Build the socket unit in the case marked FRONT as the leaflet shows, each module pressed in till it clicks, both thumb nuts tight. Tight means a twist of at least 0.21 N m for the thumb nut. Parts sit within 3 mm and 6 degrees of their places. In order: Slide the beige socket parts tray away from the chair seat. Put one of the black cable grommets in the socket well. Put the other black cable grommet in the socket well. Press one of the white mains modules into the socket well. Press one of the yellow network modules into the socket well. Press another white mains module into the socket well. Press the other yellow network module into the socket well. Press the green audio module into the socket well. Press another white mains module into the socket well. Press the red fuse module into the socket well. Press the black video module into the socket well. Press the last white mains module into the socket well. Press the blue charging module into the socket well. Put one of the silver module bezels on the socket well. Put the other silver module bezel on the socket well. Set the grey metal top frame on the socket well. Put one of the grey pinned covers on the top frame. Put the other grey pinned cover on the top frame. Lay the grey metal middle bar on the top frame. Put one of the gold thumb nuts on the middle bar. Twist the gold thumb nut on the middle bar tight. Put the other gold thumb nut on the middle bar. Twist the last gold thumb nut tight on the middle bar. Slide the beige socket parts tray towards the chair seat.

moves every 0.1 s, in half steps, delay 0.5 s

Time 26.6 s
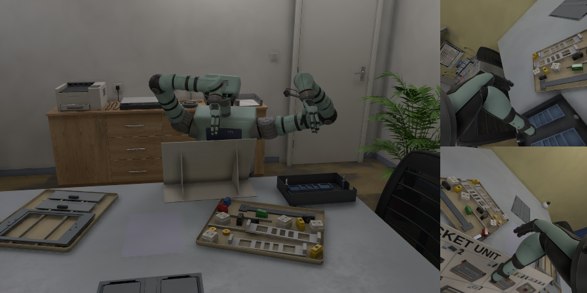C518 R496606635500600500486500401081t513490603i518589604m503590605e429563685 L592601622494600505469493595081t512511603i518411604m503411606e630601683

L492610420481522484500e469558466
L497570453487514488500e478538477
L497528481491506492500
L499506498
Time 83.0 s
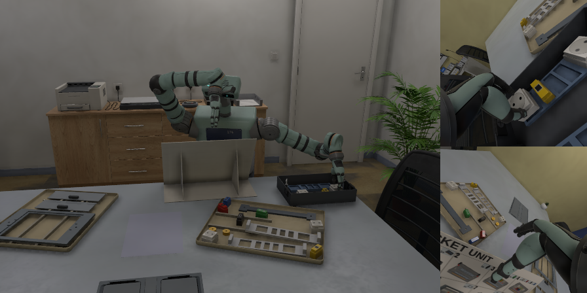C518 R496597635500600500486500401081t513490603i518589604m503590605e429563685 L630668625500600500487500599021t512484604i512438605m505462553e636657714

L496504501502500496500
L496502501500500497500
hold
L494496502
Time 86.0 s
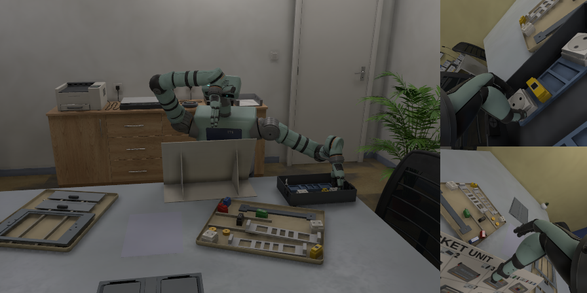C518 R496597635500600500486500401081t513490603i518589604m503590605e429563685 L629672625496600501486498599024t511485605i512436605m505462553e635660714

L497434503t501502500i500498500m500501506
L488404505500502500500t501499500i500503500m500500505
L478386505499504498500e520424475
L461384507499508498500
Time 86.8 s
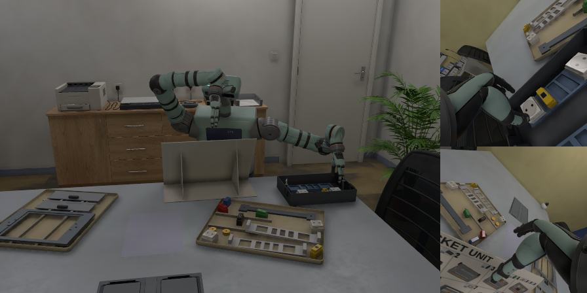C518 R496597635500600500486500401081t513490603i518589604m503590605e429563685 L628656625497600501487498599033t512492604i512429605m505464560e639650712

L434394512500514500500
L435392511500514500500
L438396511499514498500
L447410511499514498500
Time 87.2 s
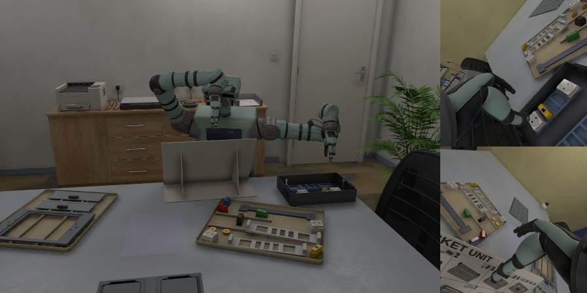C518 R496597635500600500486500401081t513490603i518589604m503590605e429563685 L616632627498600501497499600032t512491604i513430605m505463562e641631707

L458430509499510498500
L475460505
L491486505500502500500
hold
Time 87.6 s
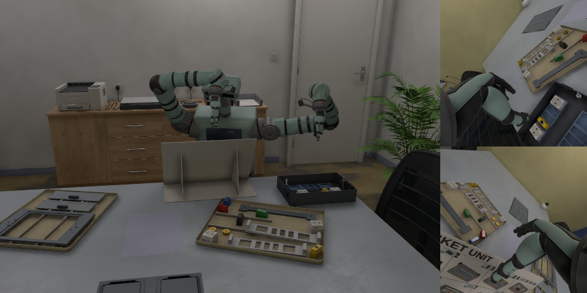C518 R496597635500600500486500401081t513490603i518589604m503590605e429563685 L603609629499600500508500600032t512491604i513430605m505463562e639612701

L500498503
hold
hold
B500501497
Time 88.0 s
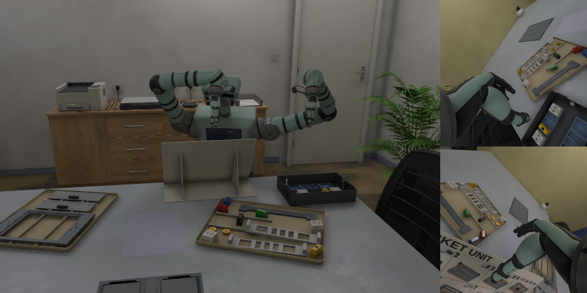C518 R496597635500600500486500401081t513490603i518589604m503590605e429563685 L595597630500600500513500599032t512491604i513430605m505463562e634600697

B499505489
B498510476
B497515463
B497520452
B497524443
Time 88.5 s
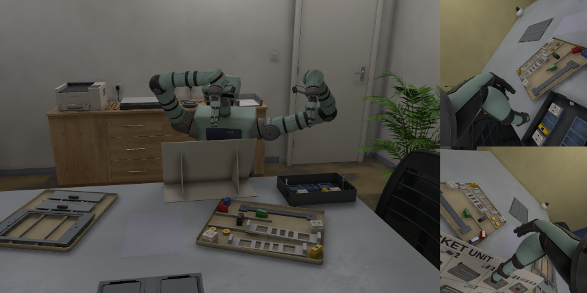C518 R496597635500600500486500401081t513490603i518589604m503590605e429563685 L595597630500600500514500599032t512491604i513430605m505463562e634600697

B496527435
B495529429
B496531426
B496531425
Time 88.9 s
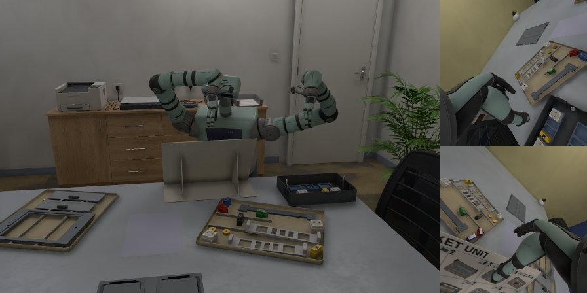C518 R492597637500600500480500402081t513490603i518589604m503590605e429563691 L590597625500600500521500598032t512491604i513430605m505463562e634600689

B496530426
B496529430
B496527436
B496523444
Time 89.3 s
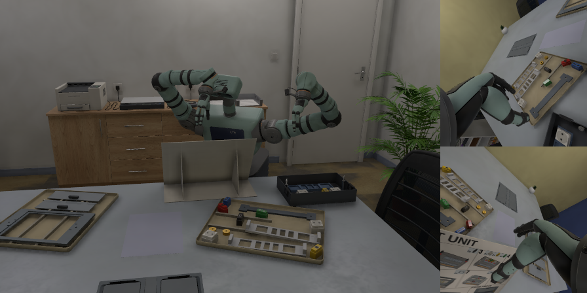C518 R481597643500600500461500408081t513490603i518589604m503590605e429563708 L575597612500600500539500592032t512491604i513430605m505463562e630600667

B497519453
B498514465
B498509477
B499504490
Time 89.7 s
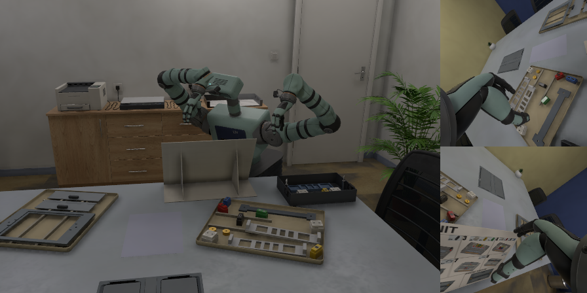C518 R470597652500600500442500419081t513490603i518589604m503590605e434563727 L555597600500600500559500581032t512491604i513430605m505463562e621600642

hold
hold
hold
hold
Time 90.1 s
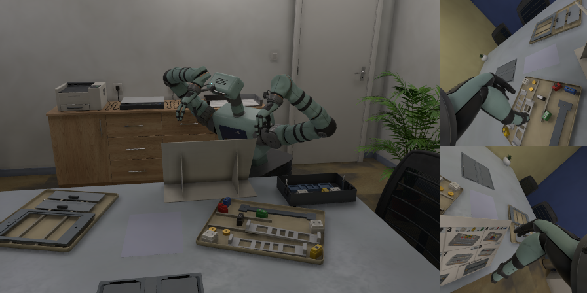C518 R464597659500600500430500428081t513490603i518589604m503590605e439563738 L541597596500600500570500572032t512491604i513430605m505463562e611600627

L503496500
L508494488501494504500
L519492463502482512500
L534494432504470517500
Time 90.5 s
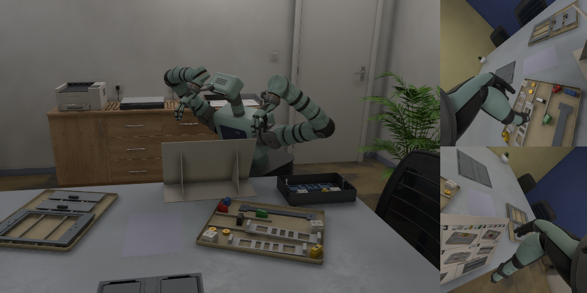C518 R463597660500600500429500430081t513490603i518589604m503590605e440563740 L539597596500600500571500570032t512491604i513430605m505463562e610600625

L552500403507458523500e505528490
L568514379509446526500e500538484
L581534360512438526500e497548481
L591562351516432525500e489552475
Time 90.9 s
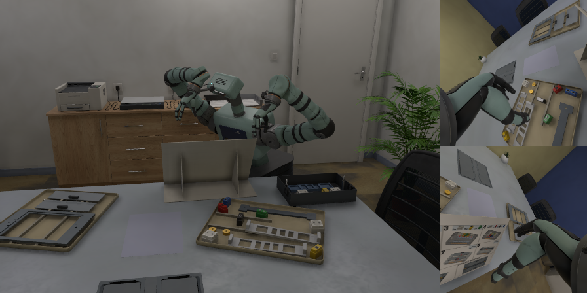C518 R463597660500600500429500430081t513490603i518589604m503590605e440563740 L539597594499600501570500572032t512491604i513430605m505463562e610600625

L591590351518430521500e477554470
L585620359520428512500e462556464
Re497506497 L569636375520432502500e448552460
L551638396519438492500e435540461
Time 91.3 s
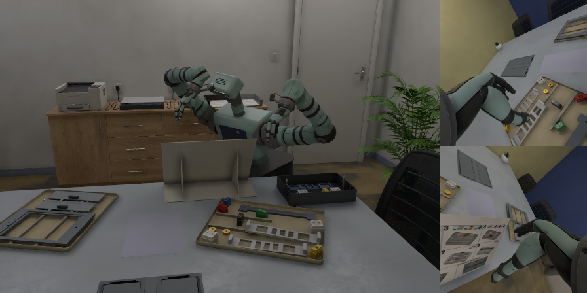C518 R463597660500600500429500429081t513490603i518589604m503590605e440563740 L549598573482598504545505589032t512491604i513431605m505463562e612606624

L536628419516444481500e424528460
L523606441509452474500e422518464
L513578457505460469500e420508474
L509546471501468467500e422496477
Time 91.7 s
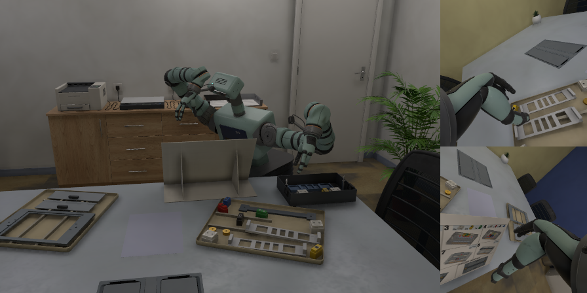C518 R463597660500600500429500429081t513490603i518589604m503590605e439563740 L568618541464593506495492600032t512491604i513431605m505463562e607617617

L507520481498474467500e429488484
L507502489495480470500e440486488
L506490495493486477500
L504486499494492484500
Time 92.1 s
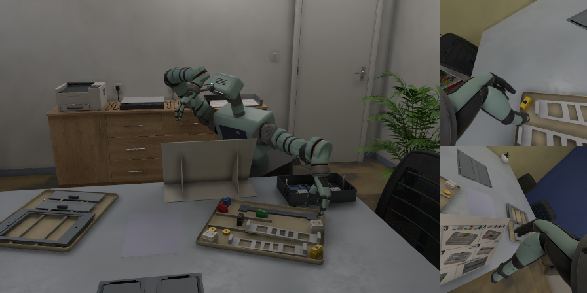C518 R463597660500600500429500430081t513490603i518589604m503590605e439563740 L577646521472596506454481587032t512491604i513431605m505463562e591623609

hold
hold
hold
hold
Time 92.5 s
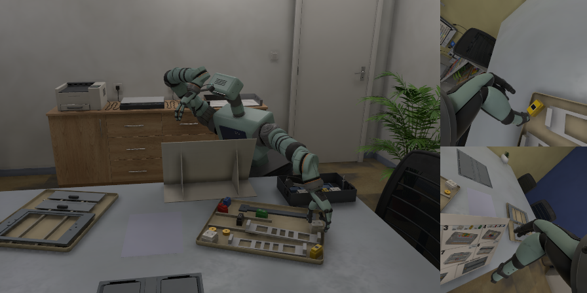C518 R463597660500600500429500430081t513490603i518589604m503590605e439564740 L579653515493600503435493576032t512491604i513431605m505463562e577621606

L501498507t500499500
L501512507t500494500i500506500
L499526508500498500500t500496500i500505500
L499532508t501489499i501510499m500500499
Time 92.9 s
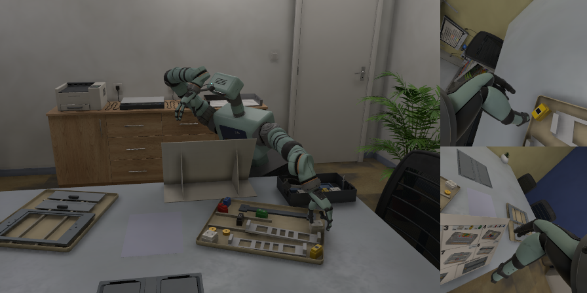C518 R463597660500600500429500429081t513490603i518589604m503590605e440563740 L580652514500600500432500574032t512491604i513431605m505463562e574620606

L499534508t500499500i500502500m499500500
L499534508t500496500i500504500m500500501
L499532508i500501500m500500501
L499532508t501485497i502516496m500500499
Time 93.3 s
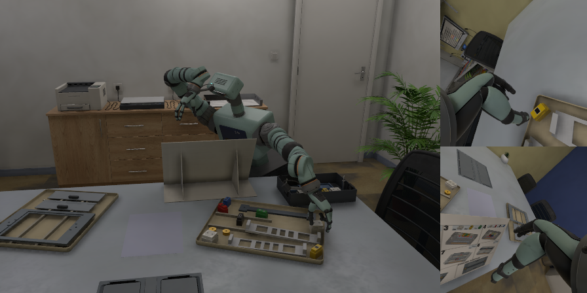C518 R463597660500600500429500430081t513490603i518589604m503590605e439563740 L580654514500600500432500573028t512489604i512433606m505463562e575621606

L499534508500498500500t500499500i500502500m500500499
L499538508t500493499i500507499
L500536506t500505502i499493502m500500501
L500520506
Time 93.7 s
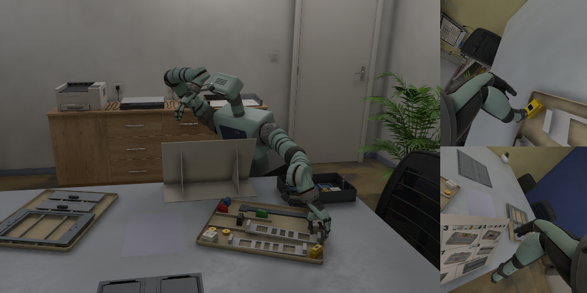C518 R463597660500600500429500429081t513490603i518589604m503590605e439563740 L580663515500600500432500573021t513484604i513438605m505464562e578626606

Lt500504501
L501496507
hold
hold
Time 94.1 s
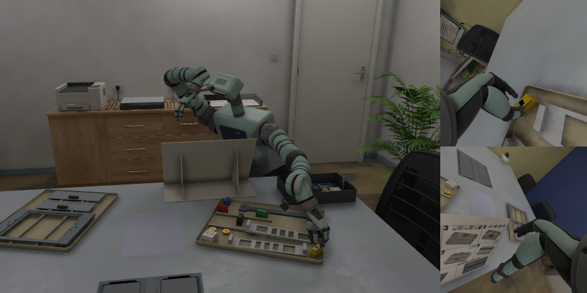C518 R463597660500600500429500429081t513490603i518589604m503590605e439563740 L580672515500600500431500572011t513478604i513445604m505464562e579631606

hold
hold
L498494507
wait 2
L501496507
hold
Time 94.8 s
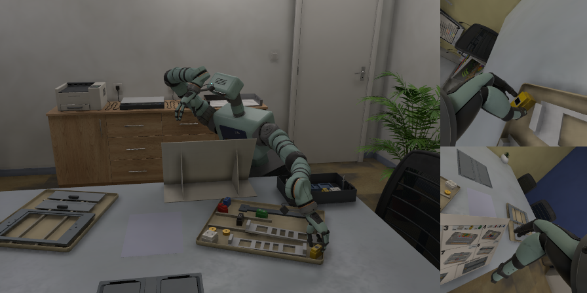C518 R463597660500600500429500430081t513490603i518589604m503590605e439563740 L580674515500600500431500572017t513481605i513440606m505463563e579632606

L500496506t500494500i500506500
hold
L501498504t500494500
Lt500495500i500506500
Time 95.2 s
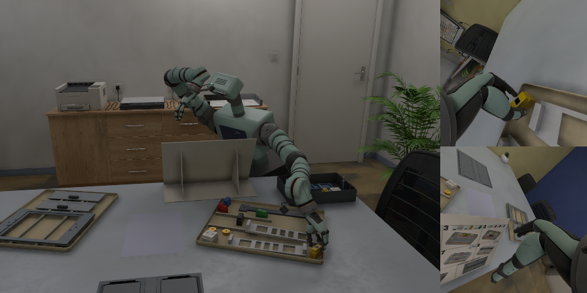C518 R463597660500600500429500429081t513490603i518589604m503590605e439563740 L580674515500600500431500572017t513481605i513440606m505463563e579632606

Lt499495500i500506500
Lt500495500i500501500
Lt500492498i501509497m500500499
L500496506t502478491i504523490m500500497
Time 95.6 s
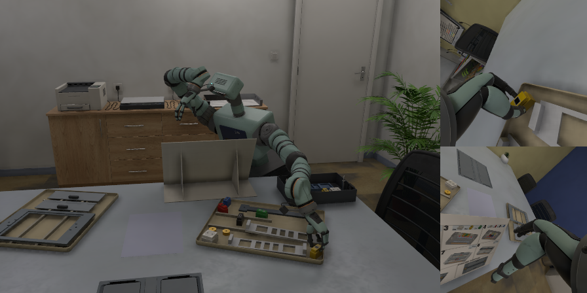C518 R463597660500600500429500429081t513490603i518589604m503590605e439563740 L580674515500600500431500572010t513477605i513445606m505463563e579632606

Lt504466482i507534480
Lt505464478i508536477m500500497
L501478507t505464479i508537477m500500497
L501448507
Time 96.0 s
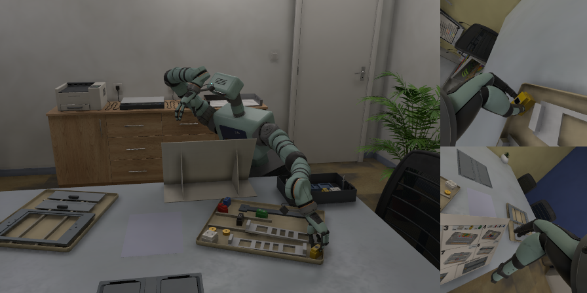C518 R463597660500600500429500430081t513490603i518589604m503590605e439563740 L580674515500600500431500572006t513474605i513447606m505463563e579632606

L499416511m500500497
L500390518
L504384539500496500500e531460508
L508394564500492500500m500500498e561464516
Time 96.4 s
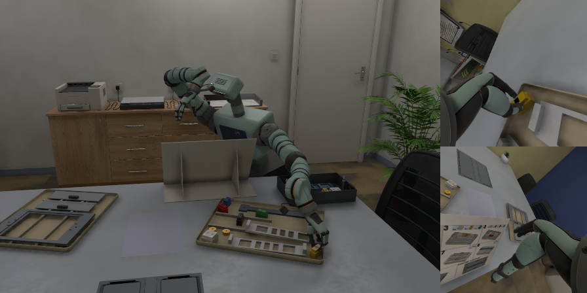C518 R463597660500600500429500429081t513490603i518589604m503590605e439563740 L580674515500600501431500572003t513472604i513449605m505463560e579632606

L512402582500488500500
L514408590501486502500
L514412596503484500500m500500498
L512412597503486500500
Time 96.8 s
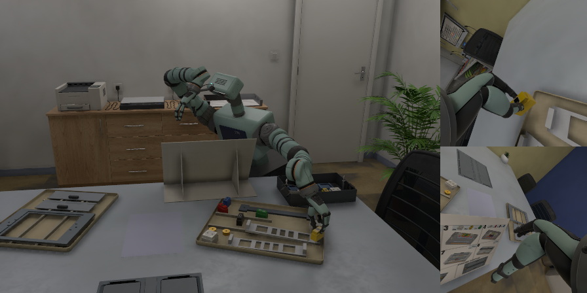C518 R463597660500600500429500430081t513490603i518589604m503590605e439563740 L580655517500600500431500572003t513471604i513448605m505463556e581626606

L514412596503486500500
L515414595504484502500
L515416592504486502500
L517422588504486502500e518452540
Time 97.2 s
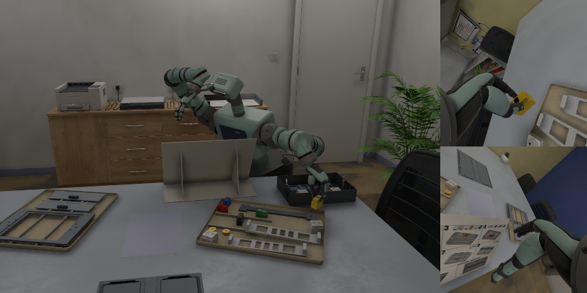C518 R463597660500600500429500429081t513490603i518589604m503590605e439563740 L582634534500600499424501566003t513471604i513448605m505463555e597617612

L515428582503488500500e513432552
L509438572503490500500e505422561
L507450557501492502500e497432555
L504472533
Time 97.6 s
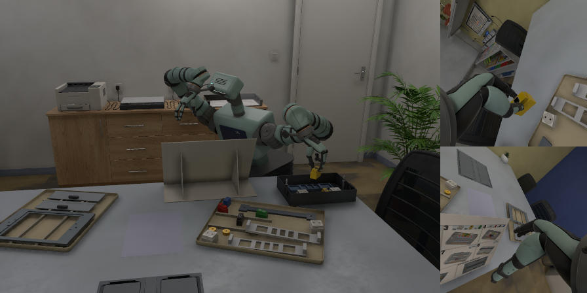C518 R463597660500600500429500430081t513490603i518589604m503590605e439563740 L585616554500600499418501557003t513471604i513448605m505463553e607601622

hold
hold
L501498502501498502500
hold
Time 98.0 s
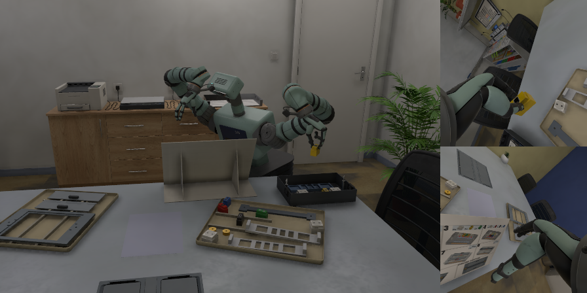C518 R463597660500600500429500429081t513490603i518589604m503590605e440563740 L587601570501600499413501550003t513471604i513448605m505463553e611587635

L501496507500500500500
hold
hold
hold
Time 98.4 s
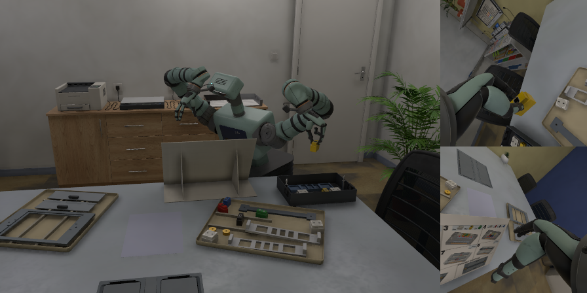C518 R463597659500600500429500430081t513490603i518589604m503590605e439563739 L587600572500600500413500549003t513471604i513448605m505463553e611582639

hold
L503496503
hold
L501498502
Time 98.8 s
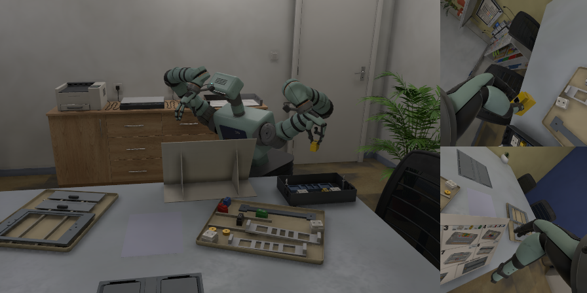C518 R463597660500600500429500430081t513490603i518589604m503590605e439563740 L587599572500600500413500549003t513471604i513448605m505463553e611582639

hold
hold
hold
B502497503
B507490513
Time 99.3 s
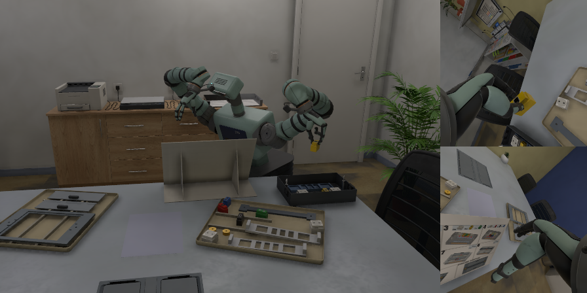C518 R463597660500600500429500429081t513490603i518589604m503590605e439563740 L588599572500600500413500549003t513471604i513448605m505463553e611582639

B513481525
B519473536
B525465547
B530459556
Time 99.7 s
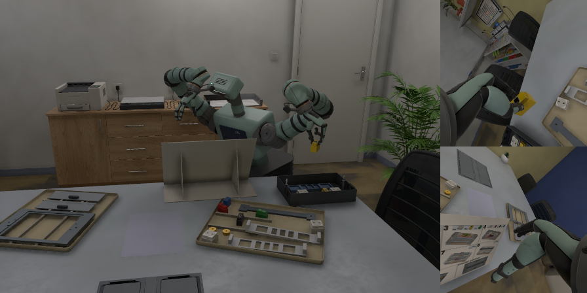C518 R463597660500600500429500429081t513490603i518589604m503590605e439563740 L588600572500600500413500549003t513471604i513448605m505463553e611582639

B535454563
B538451568
B539449571
B540448572
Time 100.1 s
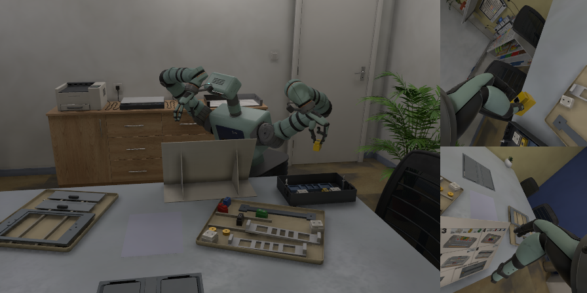C518 R461597656500600500434500425081t513490603i518589604m503590605e431564734 L591600577500600500410500543003t513471604i513448605m505463553e609582645

B539448570
B537450567
B534455562
B530460555
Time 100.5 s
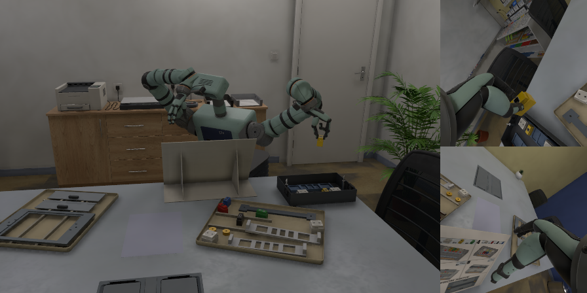C518 R454597643500600500449500414081t513490603i518589604m503590605e411563714 L597600590500600500403500525003t513471604i513448605m505463553e603582660

B525466546
B519473536
B513482525
B507491513
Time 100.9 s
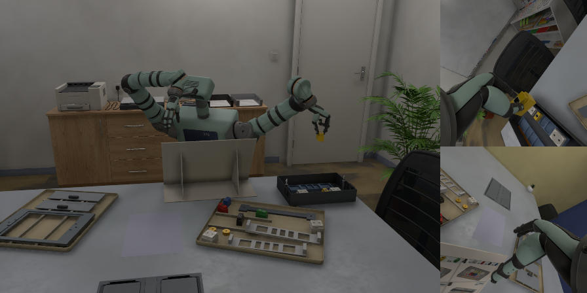C518 R450597628500600500469500405081t513490603i518589604m503590605e393563688 L601599606500600500400500504003t513471604i513448605m505463553e592583676

hold
hold
hold
hold
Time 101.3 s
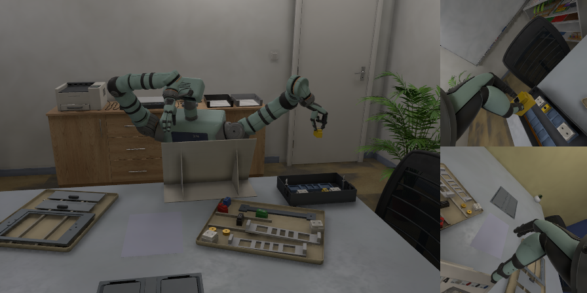C518 R449597617500600500483500401081t513490603i518589604m503590605e385563669 L602599617500600500401500489003t513471604i513448605m505463553e583583686

hold
hold
hold
L500502506
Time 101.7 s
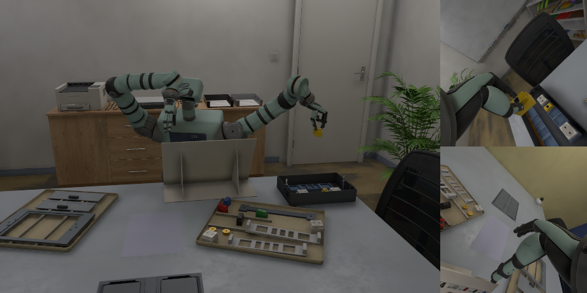C518 R450597616500600500485500401081t513490603i518589604m503590605e384563666 L603600620500600500401500487003t513471604i513448605m505463553e581582687

L500528506e507508505
L500558506e507508515
L498588507e505504522
L499608508e507508520
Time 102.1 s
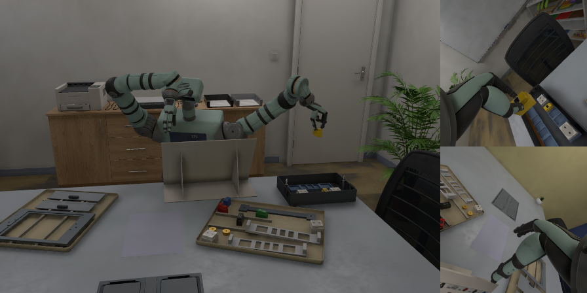C518 R450597616500600500485500401081t513490603i518589604m503590605e383563666 L602600619500600500401500487003t513471604i513448605m505463553e581582687

L502614509500498500500e510514512
L502618509t506465480m500499499e514520501
L501616507e513520494
L500616506e511520485
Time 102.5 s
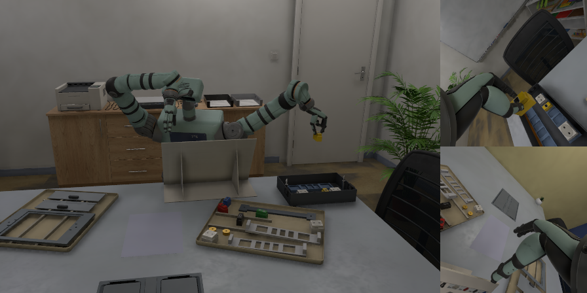C518 R450597616500600500485500401081t513490603i518589604m503590605e383563666 L603607620500600500401500487003t513471604i513448605m505463553e582583689

L500612506e512522480
L500602506e512524474
L498576504
L498550504
